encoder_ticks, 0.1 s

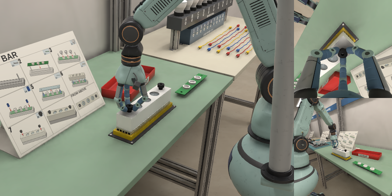R joints -21 14 115 -5 43 11, 383 150 103, 1 0 -100, 97 23 0, 20, tips 0 -19 145, 16 9 145, -15 9 145. Torso joints 256. Base. Camera -145 1024 647, 42 -79 -45, -87 -49 5
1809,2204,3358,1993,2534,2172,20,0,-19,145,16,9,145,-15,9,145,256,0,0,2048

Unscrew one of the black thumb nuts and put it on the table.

1809,2202,3358,1991,2537,1859,5,0,-8,141,4,1,138,-3,1,138,256,0,0,2048
